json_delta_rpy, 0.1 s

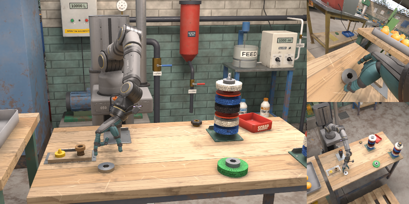R 636 -25 65, 35 7 -93, 20 -98 0, 48, tips 13 -2 105, 13 81 106, 5 37 62. Base. Camera 1674 -10 559, -95 13 -30, 13 99 0

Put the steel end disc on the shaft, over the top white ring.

{"arm": {"position": {"x": 0.6, "y": -0.6, "z": -1.1}, "grip": 0.59}}
